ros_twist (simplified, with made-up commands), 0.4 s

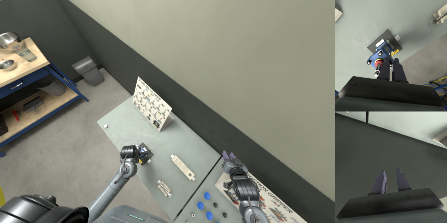R 363 -300 314, 71 0 -71, 0 100 -1, 30. L 227 223 169, 0 0 -100, -98 -19 0, 13. Base. Head 15 64. Camera 220 16 992, 42 11 -90, 26 -97 0

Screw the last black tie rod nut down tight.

right_twist: {linear: {x: 0.000, y: 0.000, z: 0.000}, angular: {x: 0.00, y: 0.00, z: 0.00}}
right_gripper: {position: 0.030}
left_twist: {linear: {x: 0.000, y: 0.002, z: 0.000}, angular: {x: 0.00, y: 0.00, z: 0.05}}
left_gripper: {position: 0.008}
cmd_vel: {linear: {x: 0.000, y: 0.000}, angular: {z: 0.000}}
head: {pan: 0.00, tilt: 0.00}
